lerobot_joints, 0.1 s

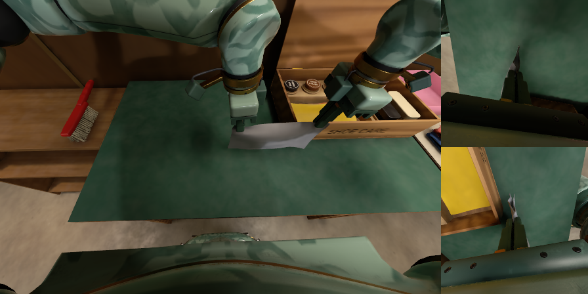R joints 114 67 -87 126 -115 112 -67, 436 -267 906, -2 10 -99, -100 0 2, 2. L joints 124 6 -98 101 -100 89 -25, 434 -62 904, -1 -10 -100, 100 -1 -1, 2. Torso joints 183. Base. Head -3 60. Camera 207 -3 1197, 50 -2 -87, -5 -100 0
{"right_j1.pos": 113.6, "right_j2.pos": 67.0, "right_j3.pos": -87.5, "right_j4.pos": 125.5, "right_j5.pos": -114.8, "right_j6.pos": 111.8, "right_j7.pos": -66.9, "right_grip.pos": 2, "left_j1.pos": 123.8, "left_j2.pos": 5.7, "left_j3.pos": -98.4, "left_j4.pos": 100.6, "left_j5.pos": -99.5, "left_j6.pos": 89.4, "left_j7.pos": -24.8, "left_grip.pos": 2, "t1.pos": 183.2, "forward.pos": 0.0, "left.pos": 0.0, "turn_left.pos": 0.0, "pan.pos": -2.7, "tilt.pos": 60.1}

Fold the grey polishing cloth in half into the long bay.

{"right_j1.pos": 113.6, "right_j2.pos": 67.0, "right_j3.pos": -87.5, "right_j4.pos": 125.5, "right_j5.pos": -114.7, "right_j6.pos": 111.8, "right_j7.pos": -66.9, "right_grip.pos": 0, "left_j1.pos": 123.8, "left_j2.pos": 5.7, "left_j3.pos": -98.4, "left_j4.pos": 100.6, "left_j5.pos": -99.5, "left_j6.pos": 89.4, "left_j7.pos": -24.8, "left_grip.pos": 0, "t1.pos": 183.3, "forward.pos": 0.2, "left.pos": -52.5, "turn_left.pos": 0.1, "pan.pos": -2.7, "tilt.pos": 60.0}
